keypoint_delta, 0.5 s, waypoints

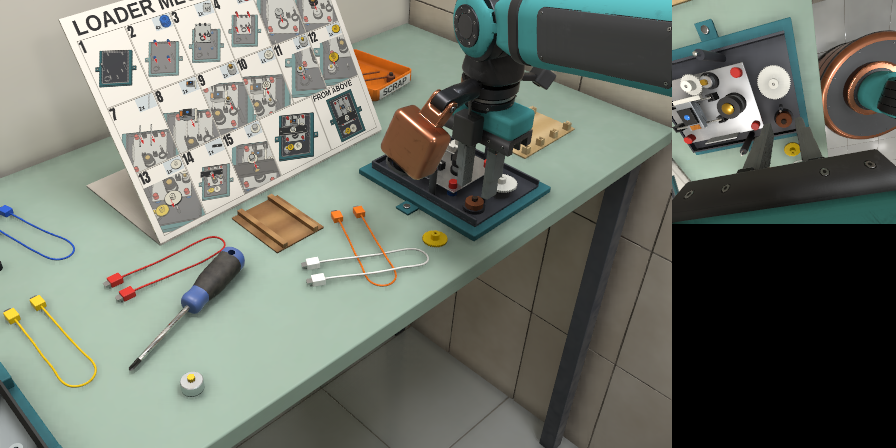R 184 553 818, 0 100 0, 67 0 -74, 31. Base. Camera 1460, 0 61 80, 100 0 0

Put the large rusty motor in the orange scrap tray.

R500524499501500501501500501 B500500500
